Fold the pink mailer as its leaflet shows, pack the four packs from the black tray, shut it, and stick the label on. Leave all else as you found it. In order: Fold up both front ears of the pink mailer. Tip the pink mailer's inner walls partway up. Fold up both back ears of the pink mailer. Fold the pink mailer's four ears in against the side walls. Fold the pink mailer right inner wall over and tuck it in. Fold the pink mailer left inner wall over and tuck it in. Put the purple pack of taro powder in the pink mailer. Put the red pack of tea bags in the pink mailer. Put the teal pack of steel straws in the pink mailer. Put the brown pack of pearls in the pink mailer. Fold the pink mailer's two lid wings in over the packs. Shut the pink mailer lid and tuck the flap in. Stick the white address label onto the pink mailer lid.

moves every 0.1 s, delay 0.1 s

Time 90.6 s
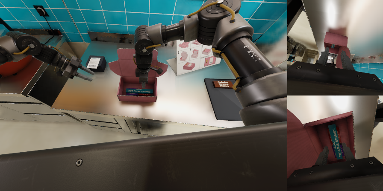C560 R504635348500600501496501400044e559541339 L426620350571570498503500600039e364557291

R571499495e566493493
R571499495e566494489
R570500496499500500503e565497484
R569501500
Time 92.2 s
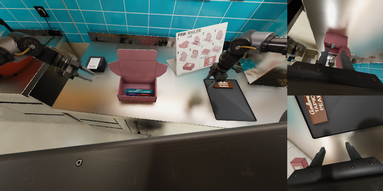C560 R614644358499600499499499400065e634545309 L426621350571571498503500600039e363557291

R568509513501499499504e501517500
R567509513
R560508512
R538505508
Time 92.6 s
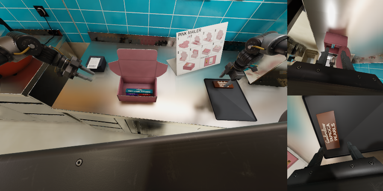C560 R642647364499600500500500400073e634550309 L426620350571571498503500600039e363557291

hold
R500499502
hold
hold
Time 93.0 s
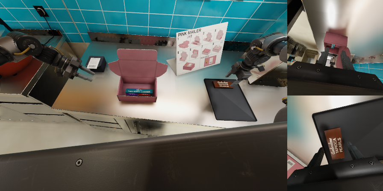C560 R652649365500600500500500400073e631553312 L426621350571571498503500600039e363557291

R493514501500501500500
R487527502500503500500
R488532501
R495527501500501500478
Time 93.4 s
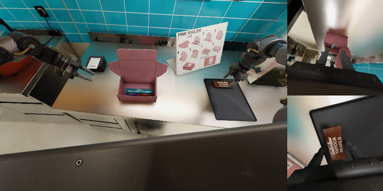C560 R649654366500600500498500400073e629556313 L426621350571571498503500600039e363557291

R499517500
R500507502
hold
hold
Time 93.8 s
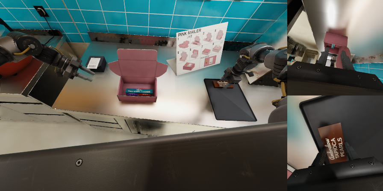C560 R648661366500600500497500400057e627562315 L426621350571571498503500600039e363557291

hold
R500500500500500500490
hold
hold
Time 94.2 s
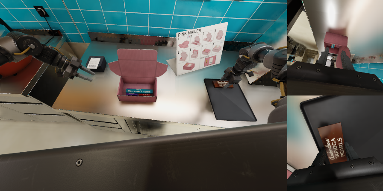C560 R648661367500600500497500400057e626562315 L426621350571571498503500600039e363557291

R499480500
R497462499
R490459498
R480472494
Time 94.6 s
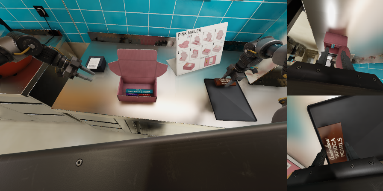C560 R647652366500600500497500400057e629557313 L426621350571571497503500600039e363557290

R460483491
R442488488e511486488
R431490486e507488493 Le500500500
R428489484e501491501
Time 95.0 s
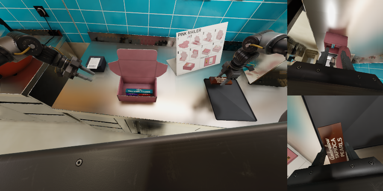C560 R630645363501600500497500400057e635549308 L426621350571571498503500600039e363557291

R429490484500501501500e495494506
R429490484
R430491485
R430491485
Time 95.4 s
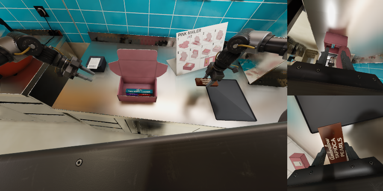C560 R602641356500600501497501400057e634547310 L426621350571571498503500600039e363557291

R429491484e471496526 Le500500499
R429491484e466495528
R428491485e458489531
R429491486e452487531
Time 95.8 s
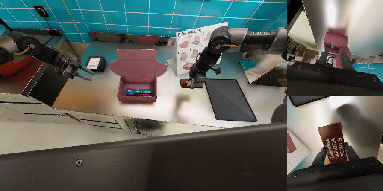C560 R573637350500600501496501400057e623545319 L426620350571571498503500600039e363556291

R429493489e444489531
R429495493
R428498498
R428501502e432498521
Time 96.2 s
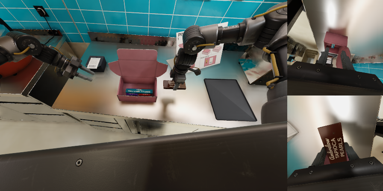C560 R545635346500600500496500400057e601541332 L426620350571571498503500600039e363557291

R428501504e428493516
R428500504e430497511
R428500504e429502505
R430501503e431505500
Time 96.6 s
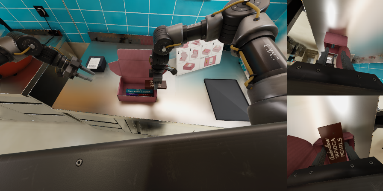C560 R515636348500600500496500400057e573541339 L426621350571570498503500600039e363557291

R438502503e439505496
R449500503
R470501502
hold
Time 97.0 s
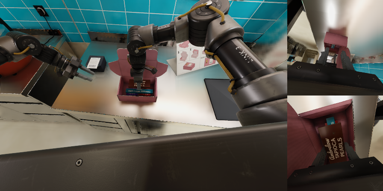C560 R492636349500600500497500400057e548542338 L426620350571570498503500600039e364557291

hold
hold
hold
R500516500
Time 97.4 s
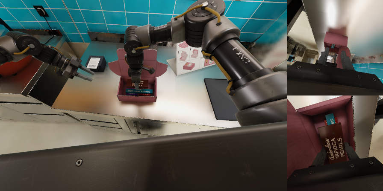C560 R490636349500600500497500400057e545542337 L426620350571571498503500600039e363557291

R500531499
R501537499
R501532501
R500525500
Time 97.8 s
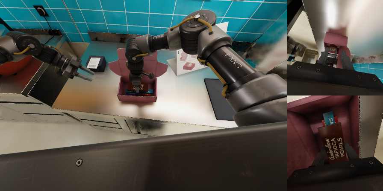C560 R491647349500600500497500400057e544549337 L426620350571571498503500600039e363557291

R500518499500500500513
R500509499
hold
hold
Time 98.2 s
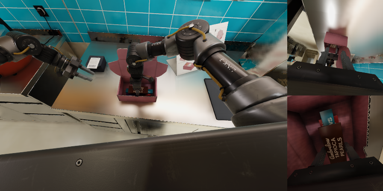C560 R491654349500600500497500400067e543555337 L426620350571571498503500600039e363557291

hold
hold
R502477500 L503499511500500498505
R505456500500500501500e514467505 L506498523500500496509
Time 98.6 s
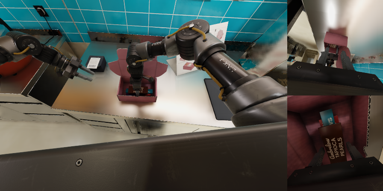C560 R491653349500600500496500400070e543555337 L426620351571570498503500600039e363557291

R515449500501500508500e544464508 L508498529500500494500
R527455499500500516500e574475507 L508498529500500494504
R535458499500500522500e593483501 L509499529499500494500
R538460499500500523500 L510498530499500494504
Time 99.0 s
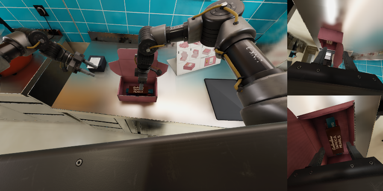C560 R498634349486599501496500400070e560543339 L429619362577564497504500600052e372556300

R539460498500500523500 L508498530500500494500
R538460498500500523500 L506498529500499494504
R538460498500500524500 L506499529500499494500
R538461499501500524496 L507499529500499494504
